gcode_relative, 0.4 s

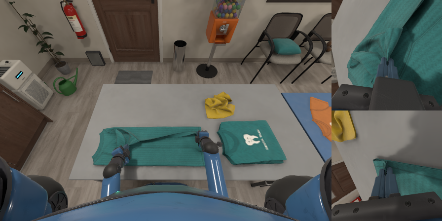R 470 -220 810, 70 1 -72, -72 0 -70, 4. L 376 243 822, 74 0 -67, -58 -50 -64, 4. Base. Head 0 56. Camera 101 0 1631, 56 0 -83, 0 -100 0

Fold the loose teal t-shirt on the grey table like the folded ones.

T1 G91 G1 X-5.1 Y-0.7 Z-0.1 A-0.5 B0.9 C0.0 S19.3
T2 G91 G1 X-7.1 Y0.2 Z-4.4 A0.4 B5.2 C0.1 S18.7
